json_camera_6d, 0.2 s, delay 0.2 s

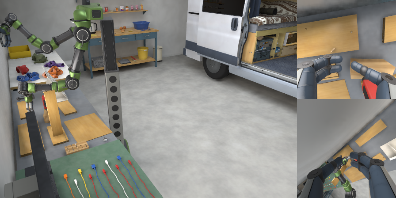R -1157 -434 1912, -5 100 7, 14 -6 99, 18, tips 0 -18 146, 12 17 147, -12 17 147. L -933 92 1905, 1 90 44, -26 -42 87, 18, tips 0 18 130, 12 -17 131, -12 -17 131. Base. Camera 1045, -1 -90 -43
{"right": {"position": [-1.157, -0.434, 1.912], "rotation": [-0.989, -0.057, 0.133, 0.136, -0.061, 0.989], "gripper": 0.018, "thumb": [0.000, -0.018, 0.146], "index": [0.012, 0.017, 0.147], "middle": [-0.012, 0.017, 0.147]}, "left": {"position": [-0.933, 0.092, 1.905], "rotation": [-0.965, 0.121, -0.230, -0.260, -0.420, 0.869], "gripper": 0.018, "thumb": [0.000, 0.018, 0.130], "index": [0.012, -0.017, 0.131], "middle": [-0.012, -0.017, 0.131]}, "base": [0.000, 0.000, 0.000]}

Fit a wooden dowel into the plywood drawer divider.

{"right": {"position": [-1.157, -0.434, 1.912], "rotation": [-0.989, -0.056, 0.133, 0.137, -0.062, 0.989], "gripper": 0.018, "thumb": [0.000, -0.018, 0.146], "index": [0.012, 0.017, 0.147], "middle": [-0.012, 0.017, 0.147]}, "left": {"position": [-0.889, 0.185, 1.895], "rotation": [-0.979, 0.098, -0.181, -0.206, -0.418, 0.885], "gripper": 0.018, "thumb": [0.000, 0.018, 0.130], "index": [0.012, -0.017, 0.131], "middle": [-0.012, -0.017, 0.131]}, "base": [0.000, 0.000, 0.000]}
